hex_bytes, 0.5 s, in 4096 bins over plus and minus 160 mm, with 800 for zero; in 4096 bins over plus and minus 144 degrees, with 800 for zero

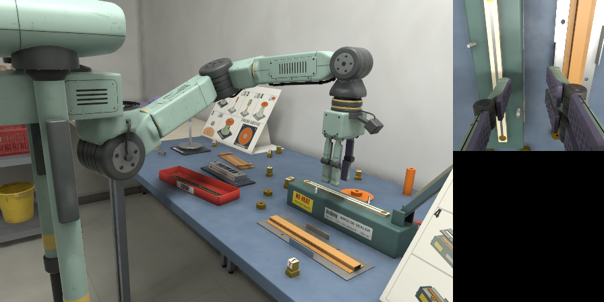R 262 255 744, 0 100 0, -83 0 -56, 38. Base. Camera 1246, 1 27 96, 100 -2 0

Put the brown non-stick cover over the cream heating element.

975BE19EB800800800AF4800800800
